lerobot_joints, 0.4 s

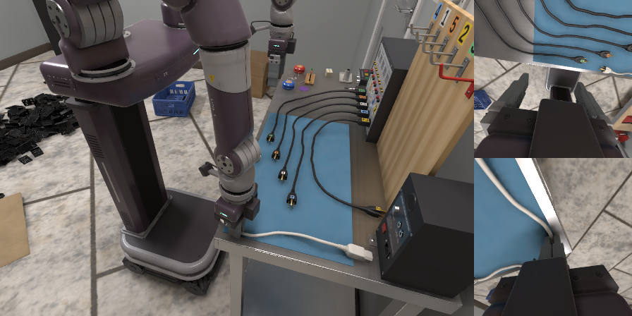R joints 17 50 32 91 1 8 -6, 398 -293 13, 0 0 -100, -22 -98 0, 6. L joints -1 19 26 116 0 19 1, 372 181 180, 0 0 -100, 0 -100 0, 94. Torso joints 750. Base. Camera 510 -634 531, -24 72 -65, 95 32 0
{"right_j1.pos": 17.3, "right_j2.pos": 49.8, "right_j3.pos": 32.1, "right_j4.pos": 90.6, "right_j5.pos": 1.0, "right_j6.pos": 7.7, "right_j7.pos": -5.7, "right_grip.pos": 7, "left_j1.pos": -1.4, "left_j2.pos": 19.1, "left_j3.pos": 26.2, "left_j4.pos": 115.6, "left_j5.pos": 0.0, "left_j6.pos": 19.2, "left_j7.pos": 1.4, "left_grip.pos": 100, "t1.pos": 749.9, "forward.pos": 0.0, "left.pos": 0.0, "turn_left.pos": 0.0}

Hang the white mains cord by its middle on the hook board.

{"right_j1.pos": 16.7, "right_j2.pos": 43.1, "right_j3.pos": 31.2, "right_j4.pos": 95.0, "right_j5.pos": 0.7, "right_j6.pos": 10.9, "right_j7.pos": -4.7, "right_grip.pos": 0, "left_j1.pos": -1.4, "left_j2.pos": 19.1, "left_j3.pos": 26.2, "left_j4.pos": 115.6, "left_j5.pos": 0.0, "left_j6.pos": 19.1, "left_j7.pos": 1.4, "left_grip.pos": 100, "t1.pos": 749.9, "forward.pos": -0.2, "left.pos": 0.0, "turn_left.pos": 0.0}
